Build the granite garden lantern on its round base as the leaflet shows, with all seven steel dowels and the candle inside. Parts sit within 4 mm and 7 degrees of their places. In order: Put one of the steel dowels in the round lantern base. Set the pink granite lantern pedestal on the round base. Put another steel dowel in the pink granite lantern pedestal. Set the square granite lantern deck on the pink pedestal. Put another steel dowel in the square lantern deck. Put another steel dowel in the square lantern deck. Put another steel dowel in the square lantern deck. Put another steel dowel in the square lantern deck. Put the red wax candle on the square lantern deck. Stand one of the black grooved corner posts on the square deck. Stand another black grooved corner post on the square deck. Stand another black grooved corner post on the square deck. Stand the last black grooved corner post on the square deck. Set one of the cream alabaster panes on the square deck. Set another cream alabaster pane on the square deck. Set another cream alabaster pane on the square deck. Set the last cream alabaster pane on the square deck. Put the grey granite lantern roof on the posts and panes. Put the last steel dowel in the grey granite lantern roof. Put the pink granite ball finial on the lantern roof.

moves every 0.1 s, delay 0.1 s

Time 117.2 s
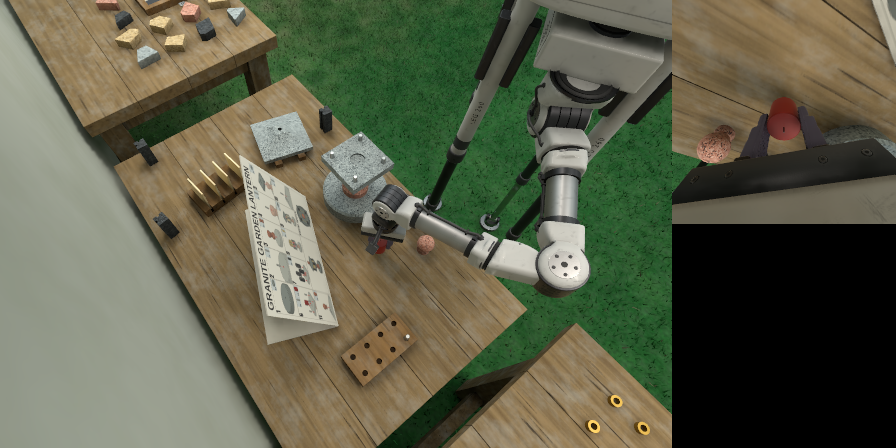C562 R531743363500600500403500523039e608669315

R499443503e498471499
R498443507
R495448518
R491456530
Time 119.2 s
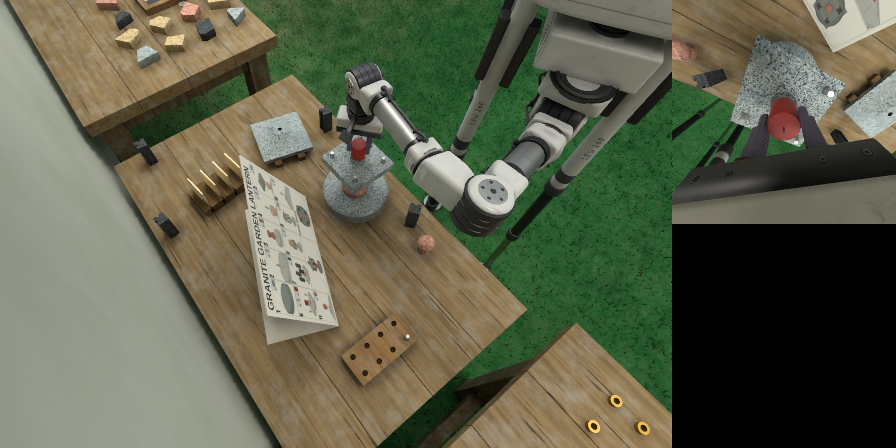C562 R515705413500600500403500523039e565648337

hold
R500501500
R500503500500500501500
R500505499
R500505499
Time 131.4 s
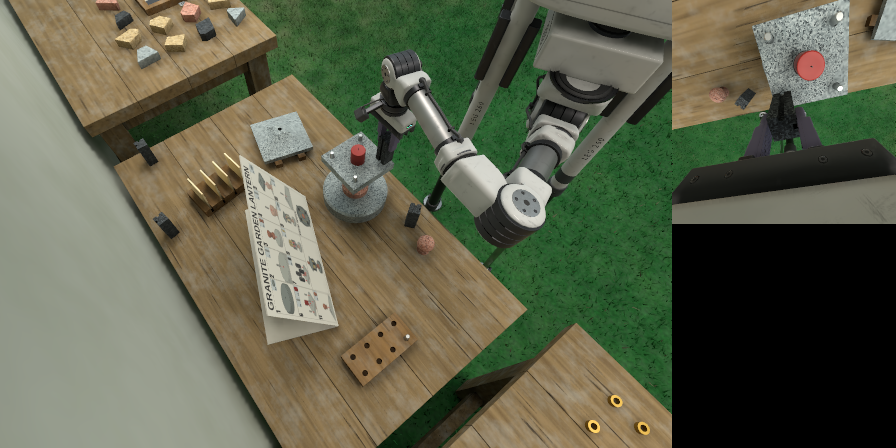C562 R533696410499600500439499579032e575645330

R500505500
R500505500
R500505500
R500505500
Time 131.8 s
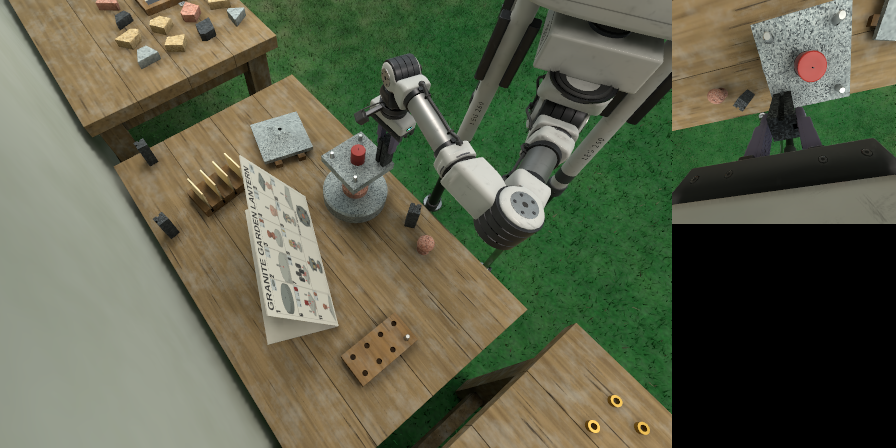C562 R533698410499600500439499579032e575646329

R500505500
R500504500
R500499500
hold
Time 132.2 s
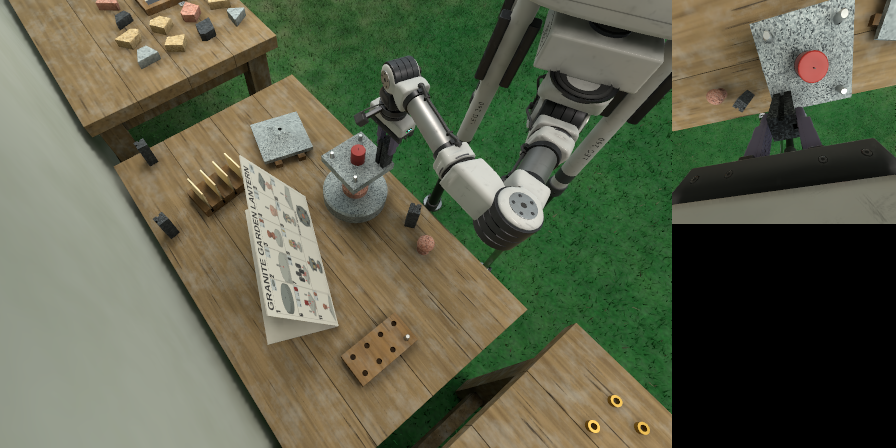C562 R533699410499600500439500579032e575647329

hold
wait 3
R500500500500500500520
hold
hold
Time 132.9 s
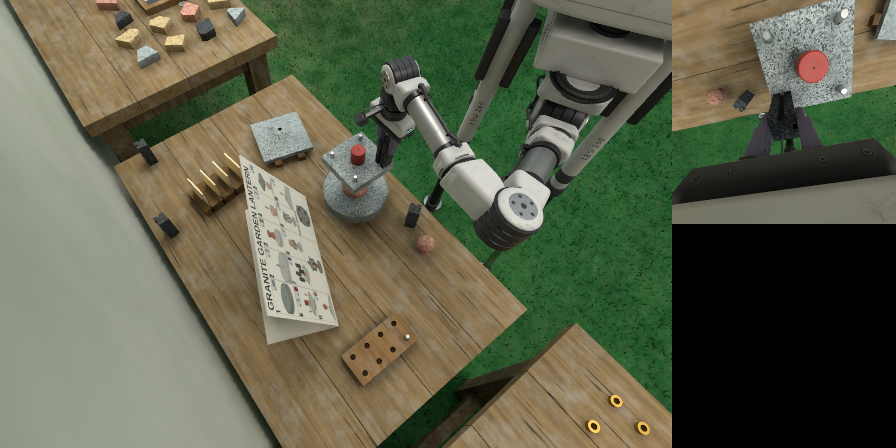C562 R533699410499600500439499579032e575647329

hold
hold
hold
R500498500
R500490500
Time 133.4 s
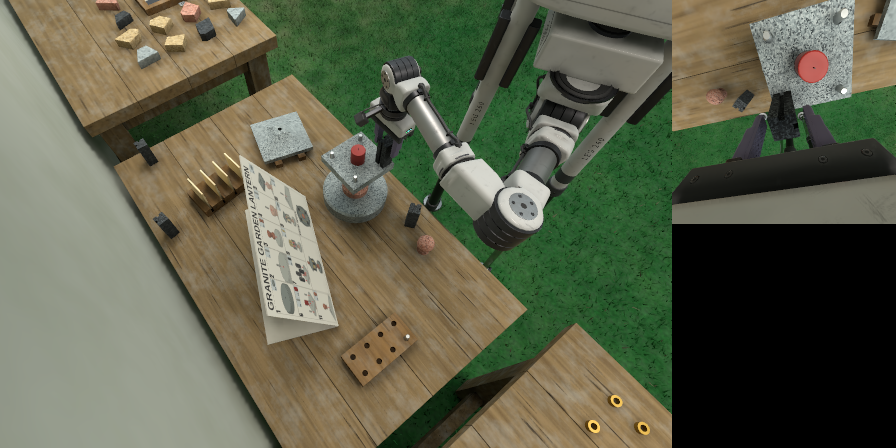C562 R533699410499600500439499579052e575647329

R500480500
R500469500
R500464500
R500467500
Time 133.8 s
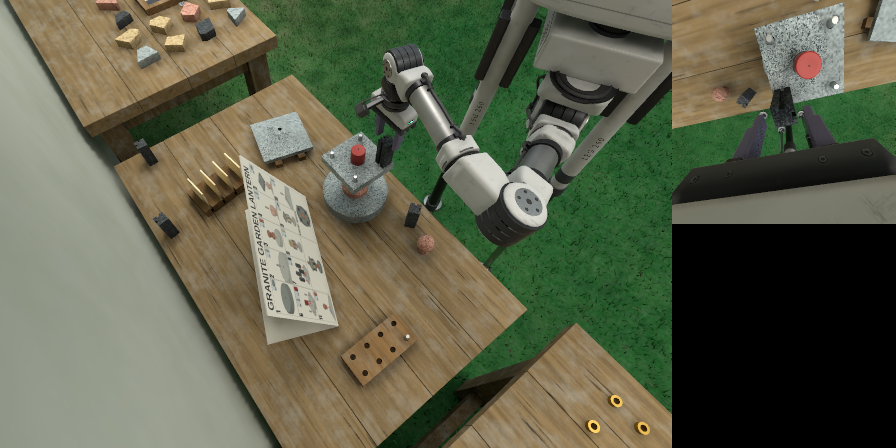C562 R533688410499600500439499579052e575642330

R500476500
R500487500
hold
R500500500
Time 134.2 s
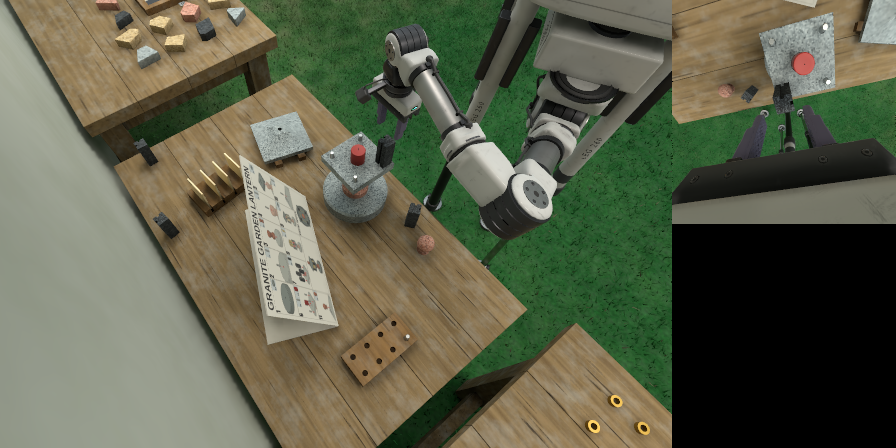C562 R533681410499600500439499579052e576639331

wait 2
B500499499
B500496498
B499492495
B499488492
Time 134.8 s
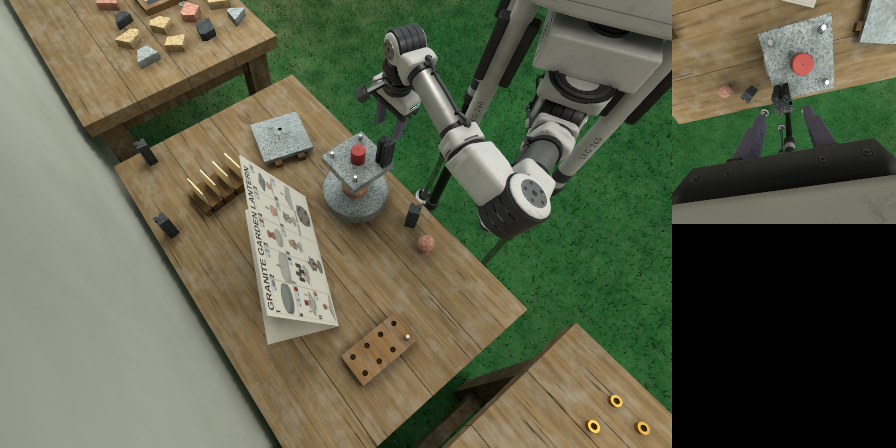C562 R531681411499600500440499580052e574639332

B499484489
B499480487
B498476485
B498473482
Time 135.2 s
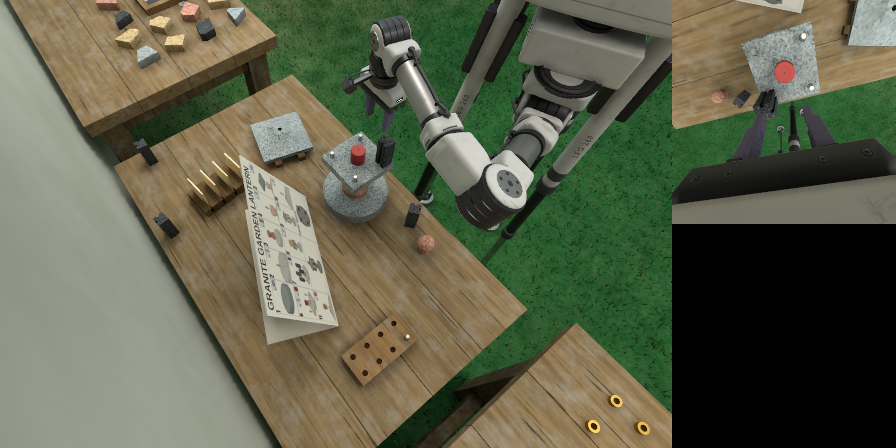C562 R523681418499600500442499582052e562639338

B497470480
B497467477
B497464476
B497461474
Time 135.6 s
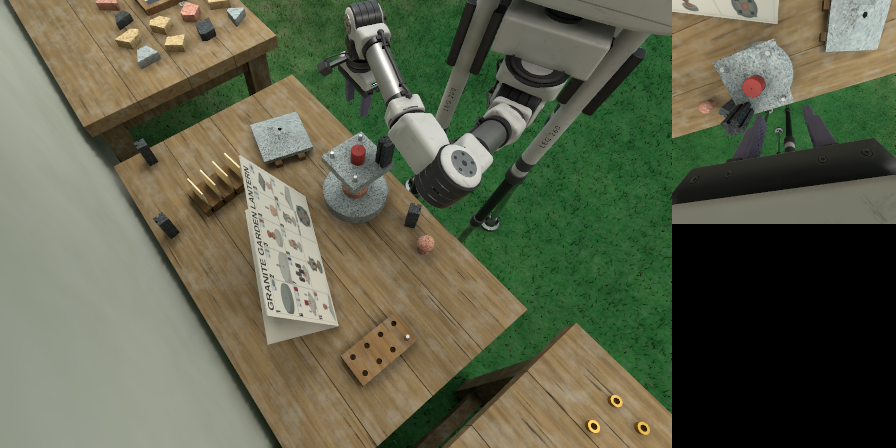C562 R509681433499600500448499585052e544639350

B497458473
B496456471
B496455470
B495454469
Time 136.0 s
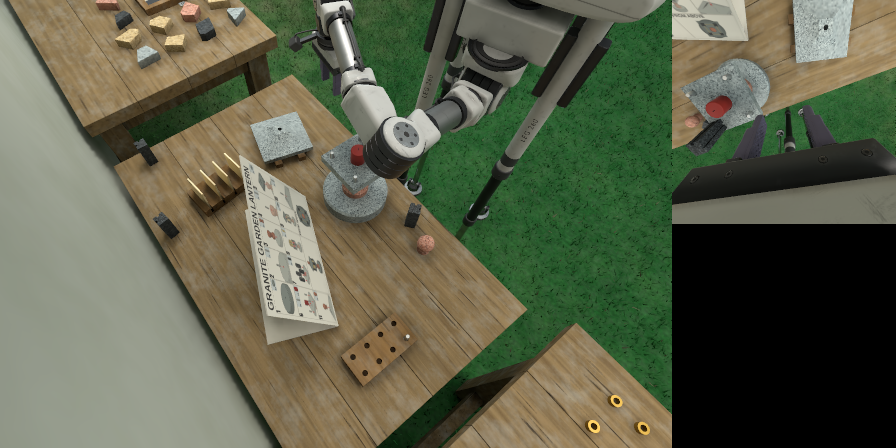C562 R492681452499600500454499589052e521639367

B496453468
B496452468
B496451468
B495451468
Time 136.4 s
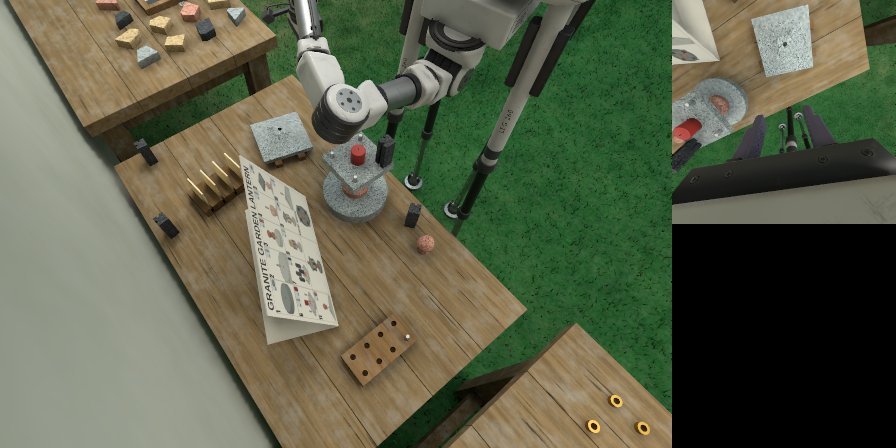C562 R476681475499600500462499593052e496639388

B495452468
B495453468
B496454469
B496455470
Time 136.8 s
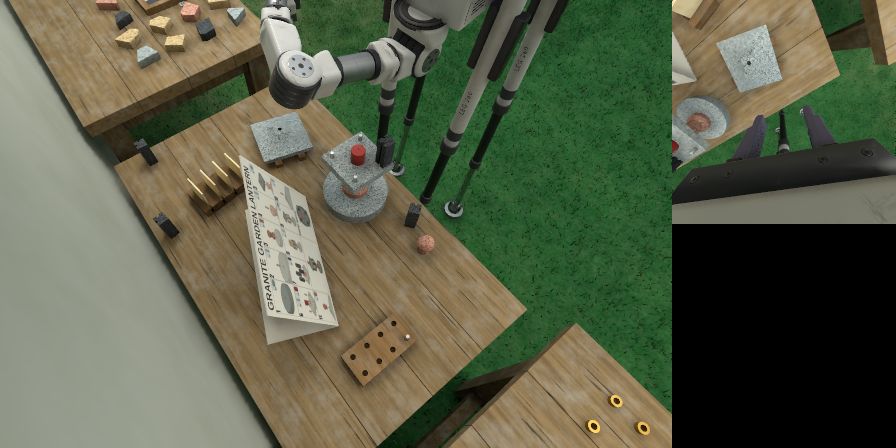C562 R461681500499600500471499596052e474639411

B496457472
B496459473
B497461474
B497464476
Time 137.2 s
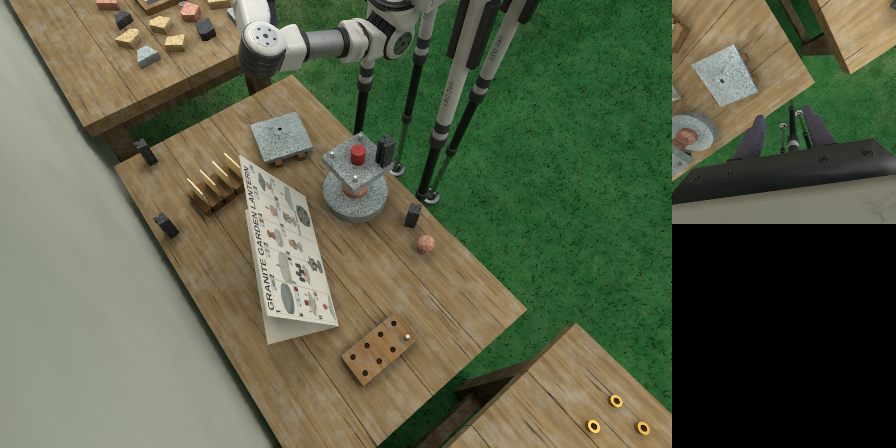C562 R450681522499600500478499598052e456639433

B498467478
B498470480
B498473482
B498477485
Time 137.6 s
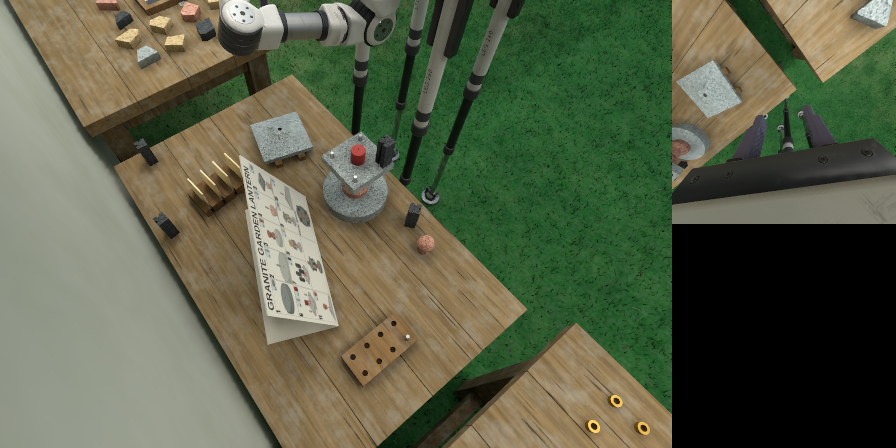C562 R443681540499600500484499599052e444639450

B498481487
B499484490
B499488492
B500492495
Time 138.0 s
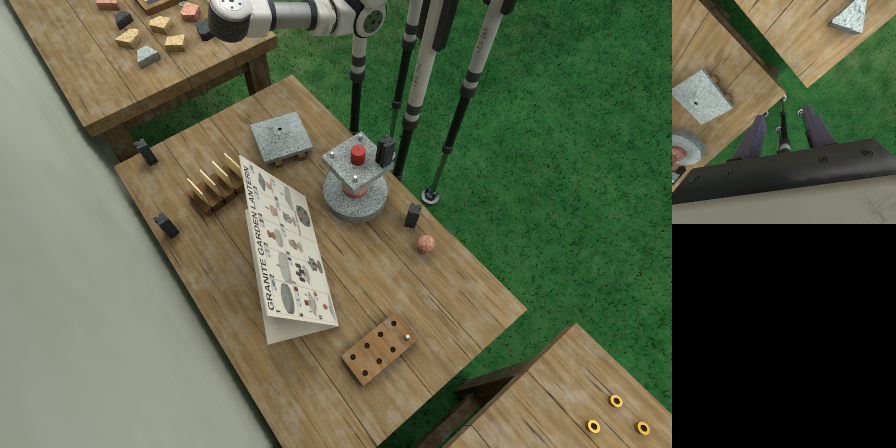C562 R440681549499600500487499599052e438639459

hold
hold
hold
R500490500
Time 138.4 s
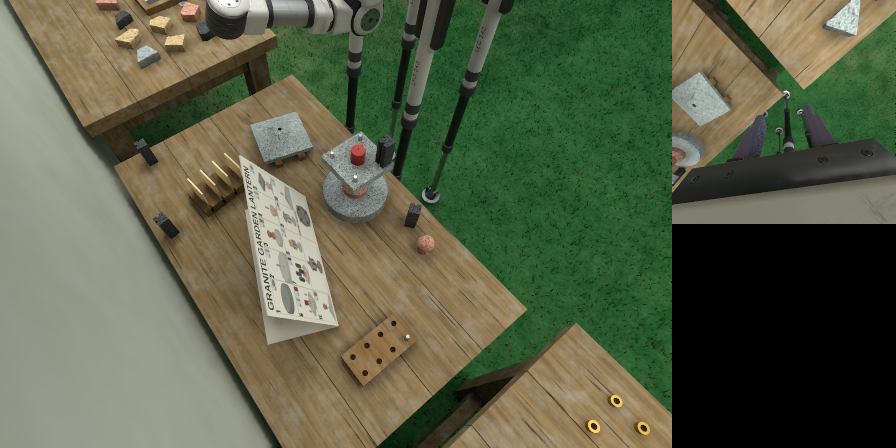C562 R440681550499600501487499599052e437639460

R499479498
R496469488500499500500
R491469476500497501500e515486480
R485483462499496501500e526483466
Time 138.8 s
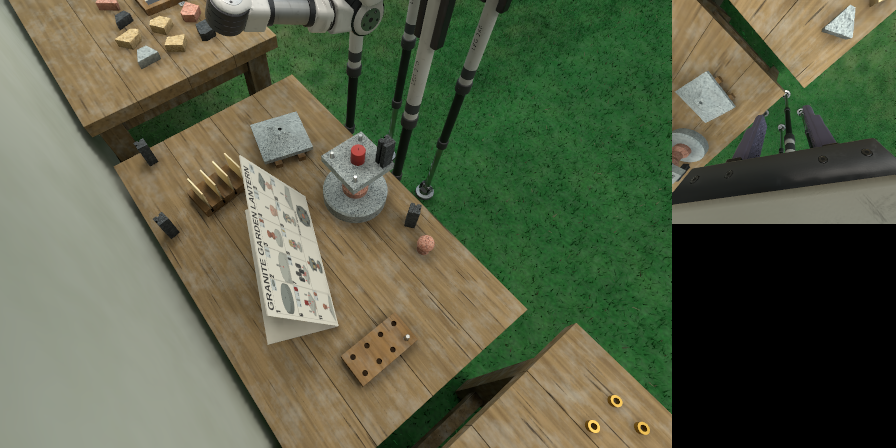C562 R438671546498600501486499599052e440635457

R481501453499495501500e530493457
R480513447499494501500
R480516447499494502500e532509457
R480517447499495502500e537502461
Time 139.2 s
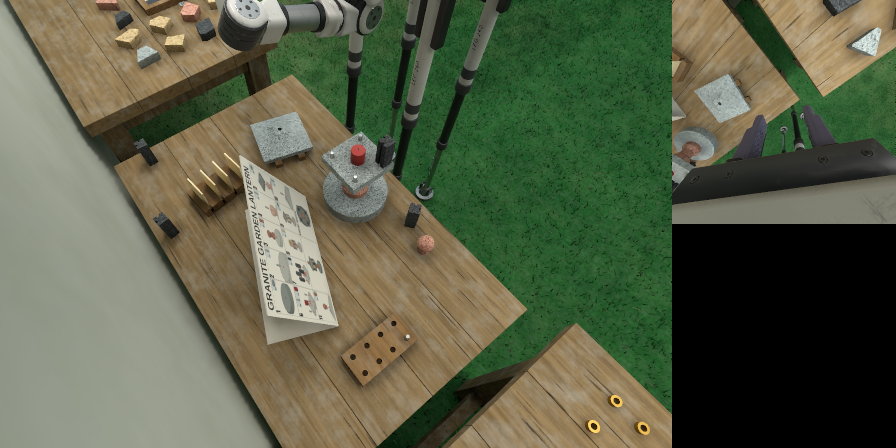C562 R430674526497600500478500598052e452636440

R480517448499495502500e537504464
R479516447499494502500
R479517447499494502500
R479517447498494502500e532507476
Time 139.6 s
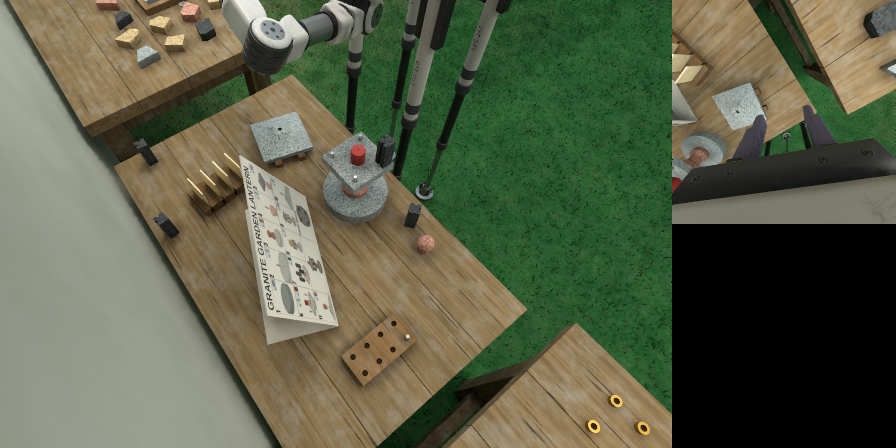C562 R422680505494600498471500596052e466640426

R480517448498495502500e535497479
R479516448499494502500e532499482
R479516447499494502500e527508484
R479517447499494502500
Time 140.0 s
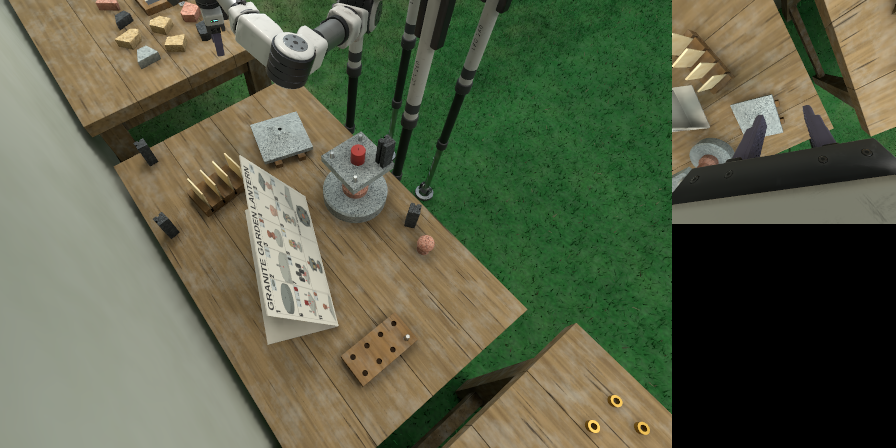C562 R414687483492600496464501593052e478641419

R480516447499495502500
R480516448499495502500
R479517448499494502500e515511492
R479517447499494502500e512510494
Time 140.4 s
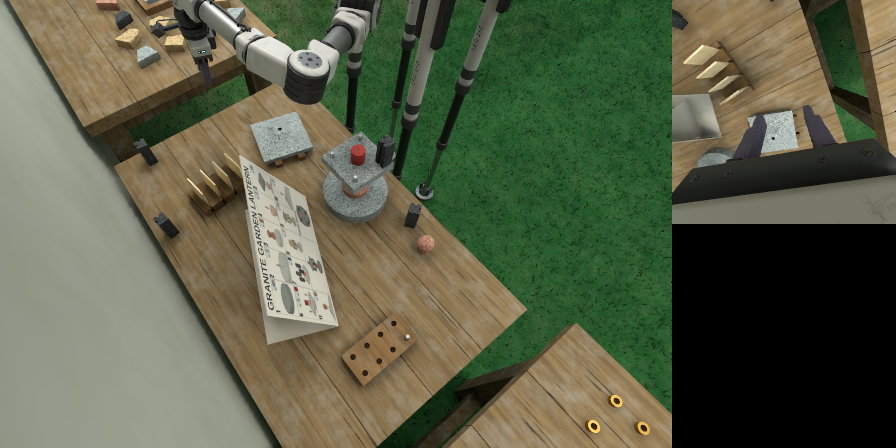C562 R406694462491599495457501590052e486647415

R479516447498494502500e510509495
R480516447498495502500e505510497
R479516448499495502500e505510497
R479517447499494502500e502511498
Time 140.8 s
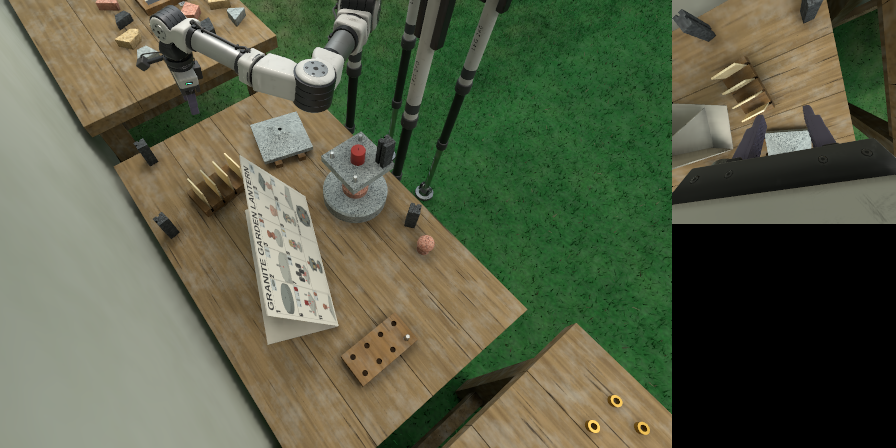C562 R397701441489599493450501587052e488651413

R479516447499494502500e498517499
R479516447499494502500
R479516448499494502500
R479516448498494503500
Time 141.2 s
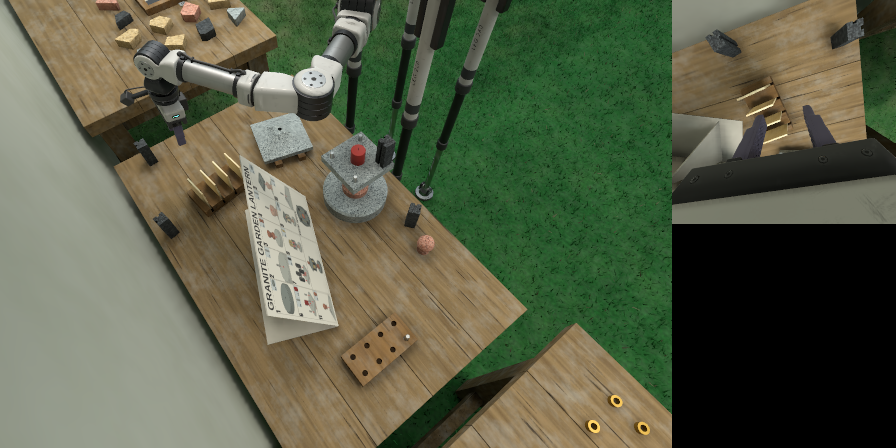C562 R389707420488599491443501582052e486658413

R479516448498495503500e486509504
R478517447499495502500e482507506
R478517448499494502500e478507509
R479520449499494502500e475509511
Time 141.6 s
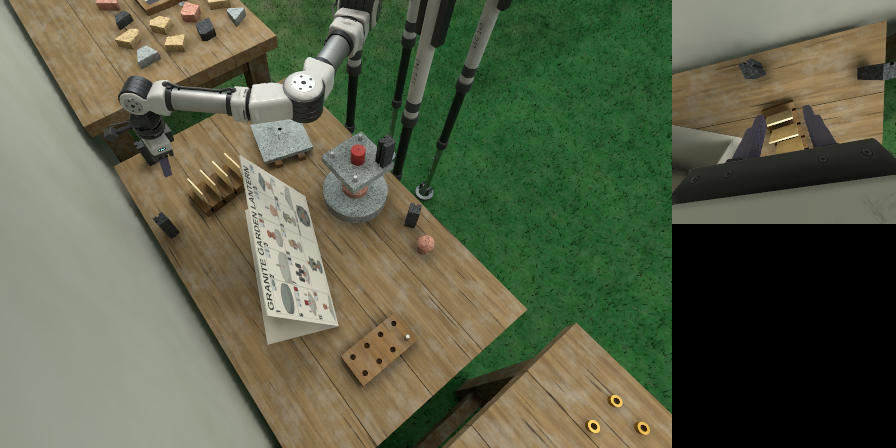C562 R381714399487598489437500578052e479661416

R479522452498495502500
R483529461498496502500
R487537473499497502500
R493534486
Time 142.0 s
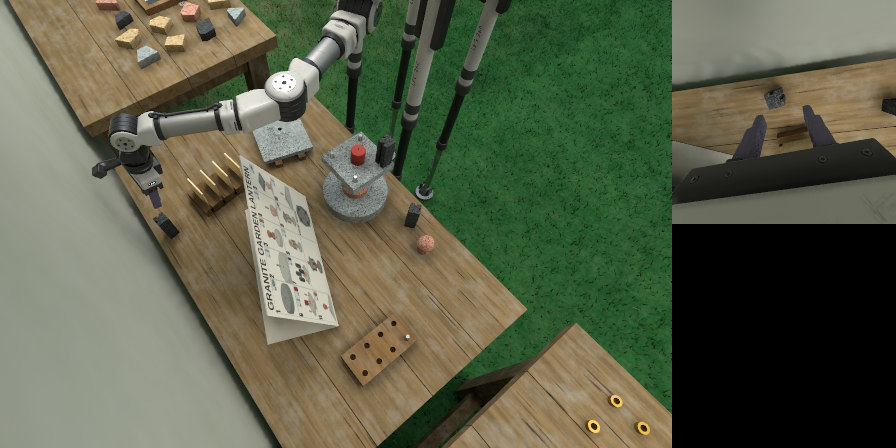C562 R375726382486598487433500574052e469667421

R496525495
R498513500
R498507500
hold
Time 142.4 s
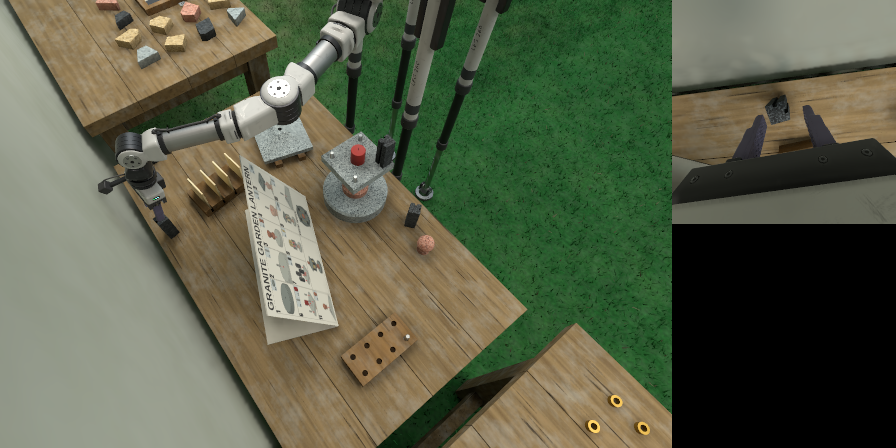C562 R374733381485598486432500574052e467671423

R499502501
hold
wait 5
R500500501
hold
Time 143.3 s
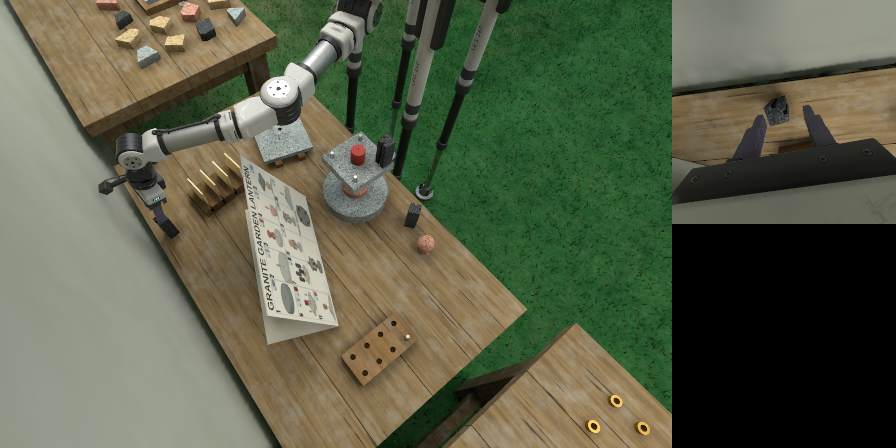C562 R374733381485598486432500574052e467671423

hold
hold
R503505496499496500500
R506511492499493500500
R506520492499493499500
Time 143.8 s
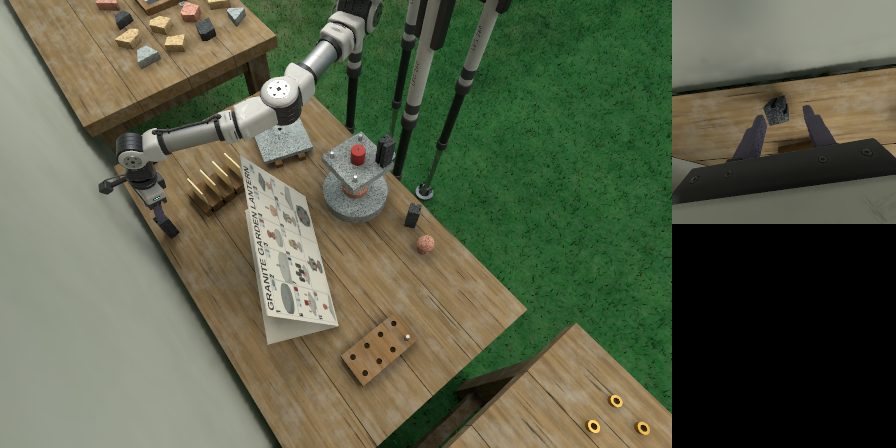C562 R375735380485598485430501572052e468672423

R504523495499496500500e498508502
R501521498499498500500e498506502
R501514499
R500508500
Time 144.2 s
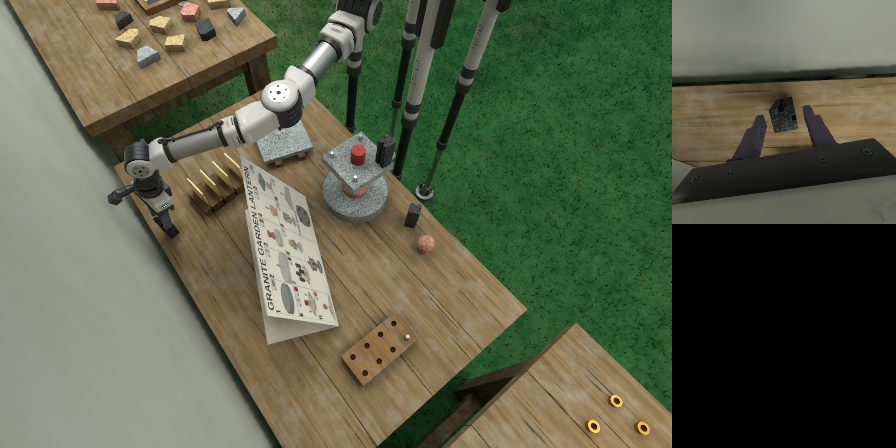C562 R376743378486598483426501568052e467675423

R500504500
R500503500
hold
hold
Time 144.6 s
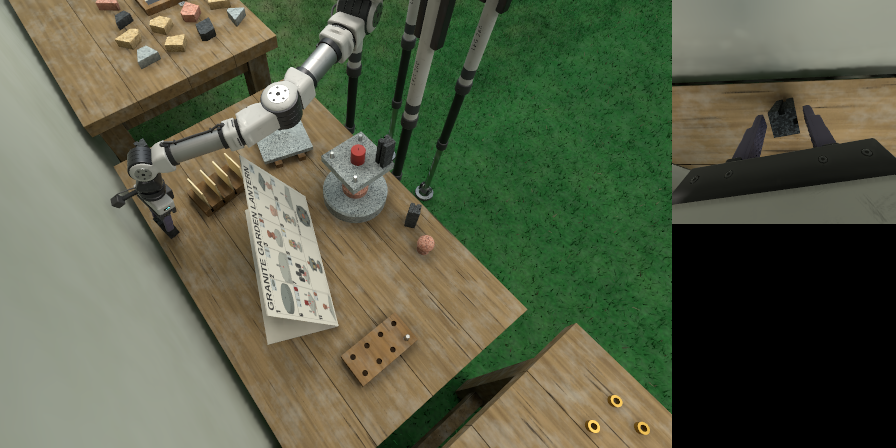C562 R376745378486598483426502568052e467675424

hold
R500500500500500500460
R500500500500500500460
R500500500500500500460
hold
R500500500500500500462
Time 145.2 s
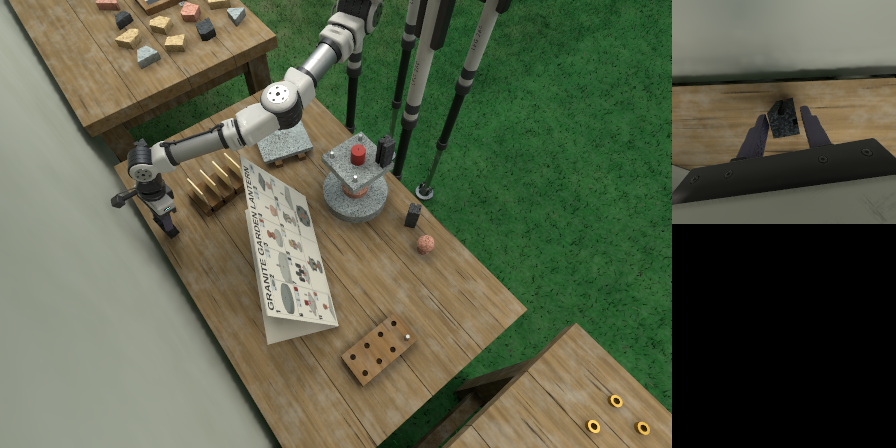C562 R376745379486598483426501568032e467675424

hold
R500499500
R500491500
R500480500
R502464501
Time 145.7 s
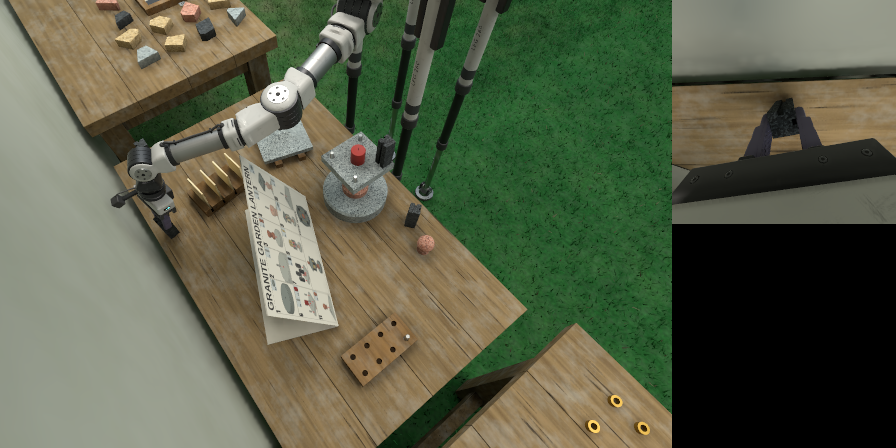C562 R376743379486598483426502568032e467674423

R505455504
R515454512e527478483
R525460521e538480479
R534468528e546482477
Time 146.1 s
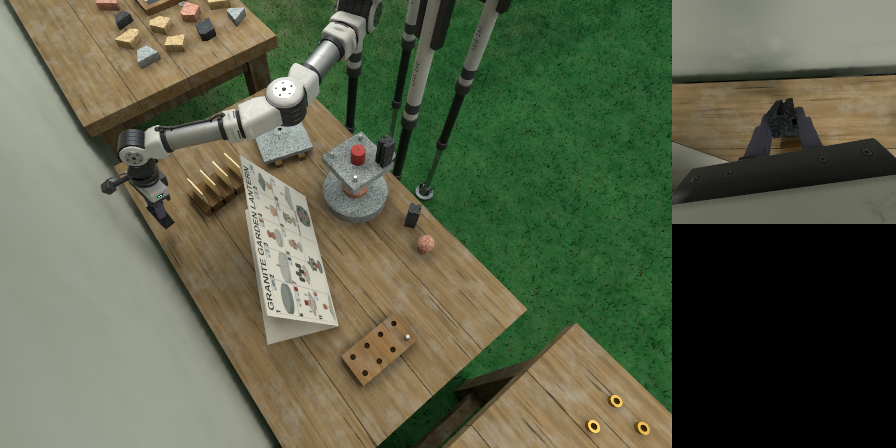C562 R380727382486598483426502567032e477666417

R537474533e546486481
R540479535501500499500e545491484
R540478535e542490488
R541480535e541490491
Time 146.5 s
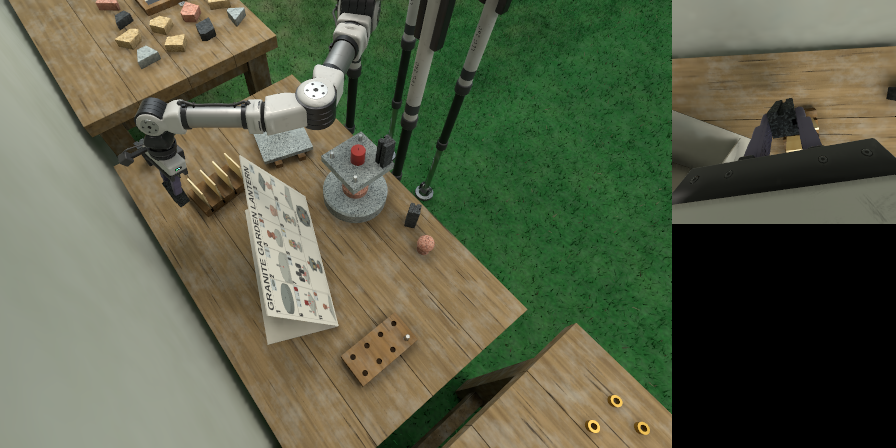C562 R394716394486597483426502567032e495661410

R541481535e539490494
R541483535e537491495
R540483535e536493497
R538482533e531489499
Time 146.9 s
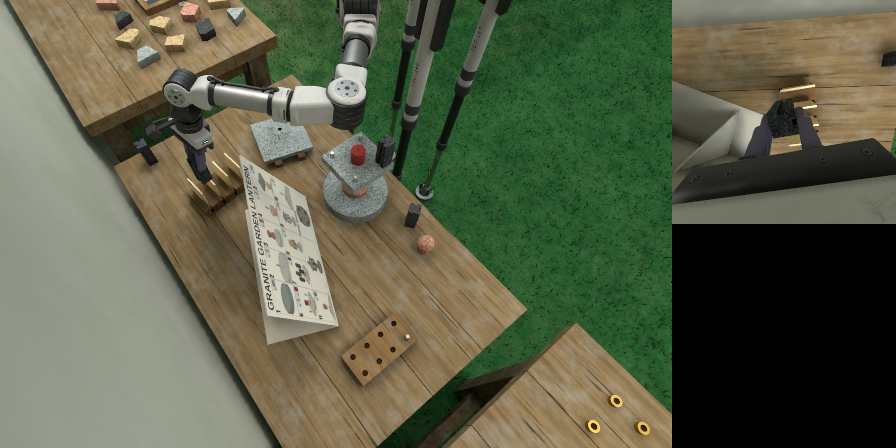C562 R410709408486598483426501567032e511657408

R535489530
R525497521
R515507514
R506508506
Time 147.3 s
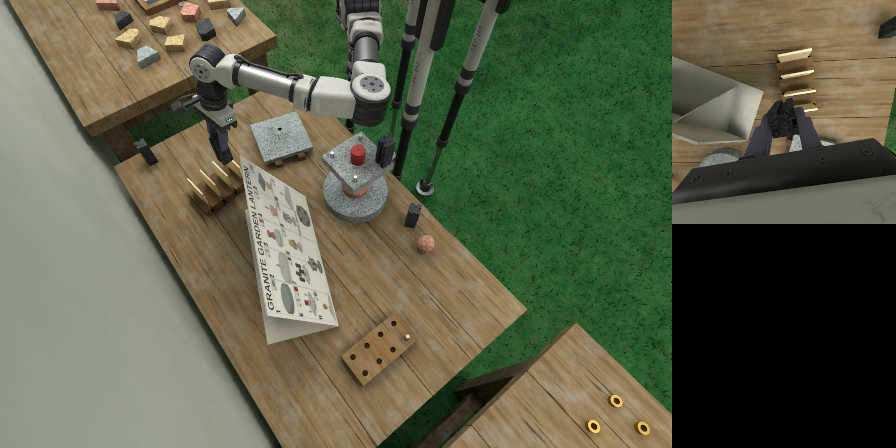C562 R423705418486598483426501567032e520657408

R502504502
hold
hold
hold
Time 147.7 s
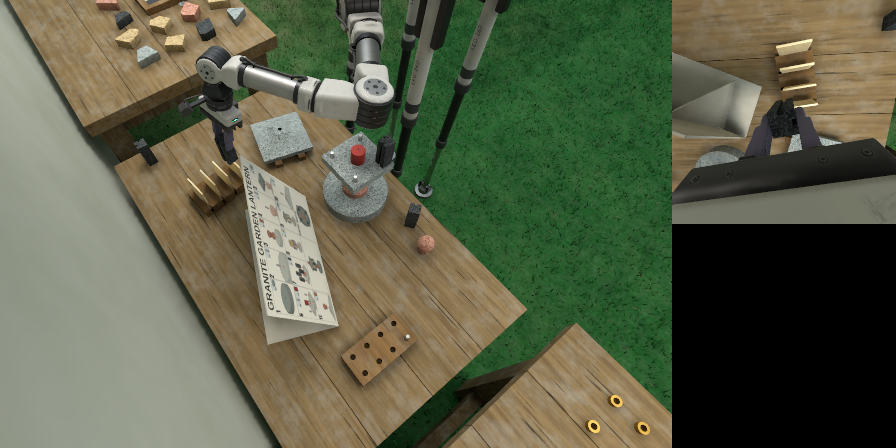C562 R424707419486598483426501567032e520657408

B500498501
B498495505
B496489512
B494483519
B492476526
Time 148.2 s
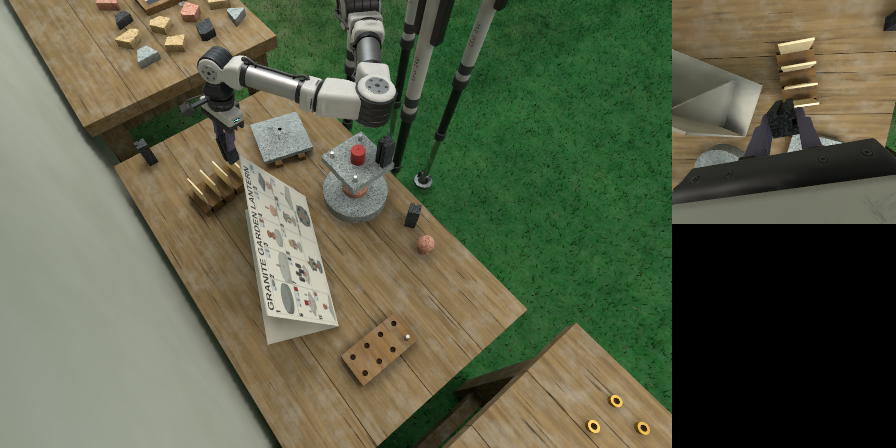C562 R426707419487598483424501565032e523658411

B491471531
B490467537
B489463541
B487459545
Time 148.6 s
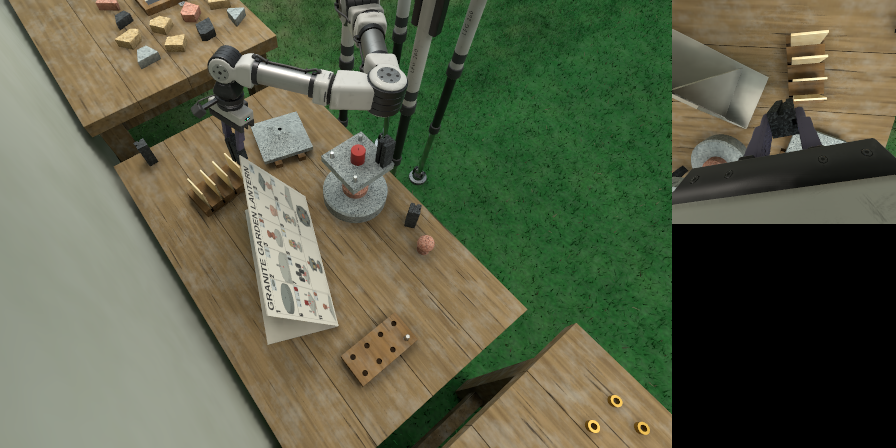C562 R433707418488598482418501558032e530658420

B486456548
B486455550
B486454551
B486454551
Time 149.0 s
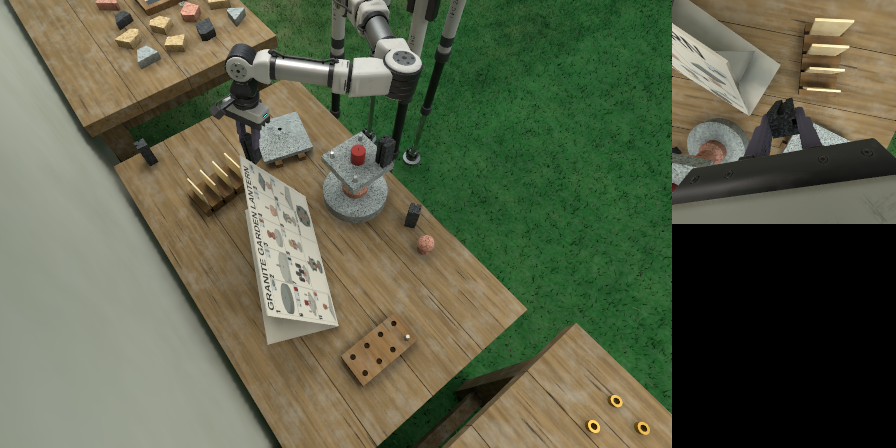C562 R444707419491598480411501546032e540658434

B486454551
B487456549
B487458547
B488461543
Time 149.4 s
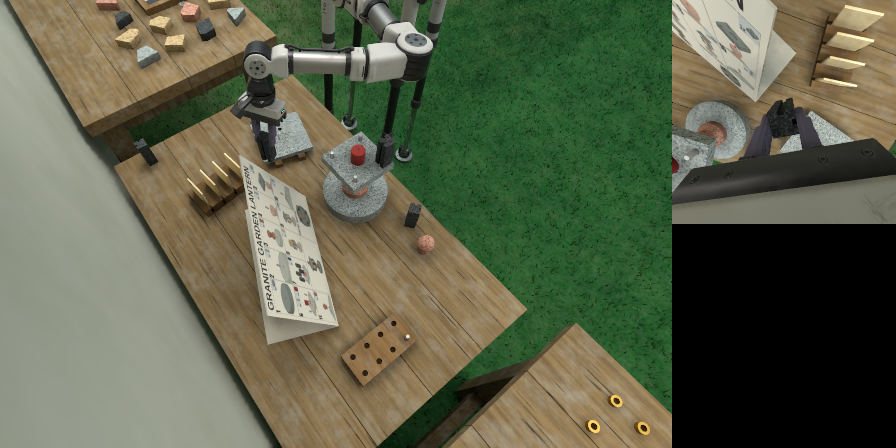C562 R454707421494598479406501533032e547658449

B489465539
B491470533
B492475528
B493481522
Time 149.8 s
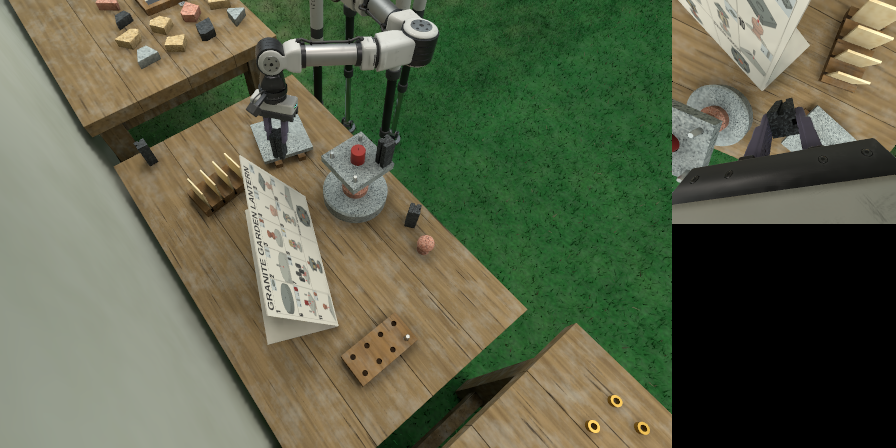C562 R461707423496598479403501524032e551658460

R500499500 B495486515
B497493508
hold
hold
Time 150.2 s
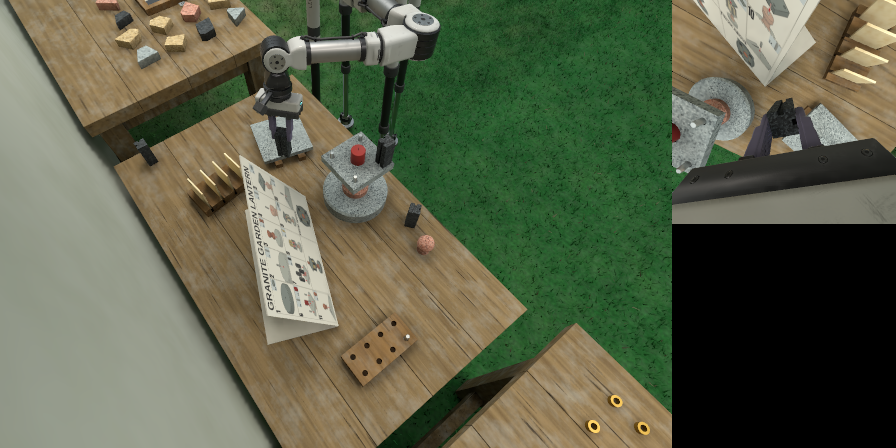C562 R463707424497598479402501521032e552657463

hold
hold
hold
R501489499500502500500
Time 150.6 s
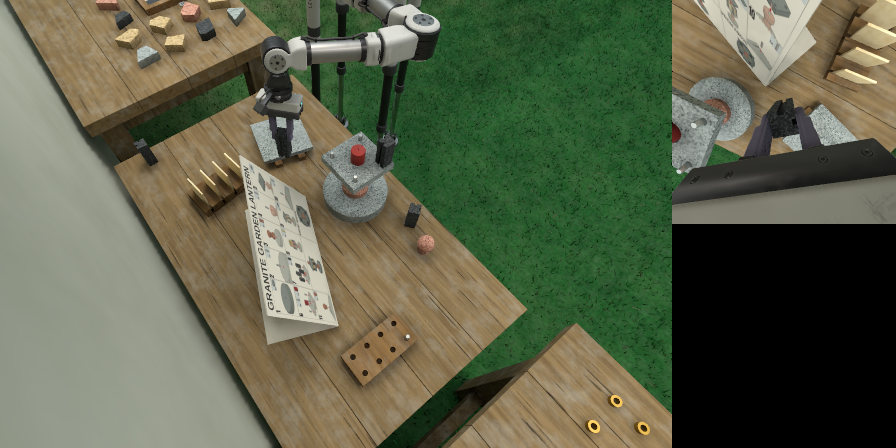C562 R463707424497598479402501521032e552657463

R503480498500504500500
R507475496500510500500
R511479494500515500500
R513484491500519500500
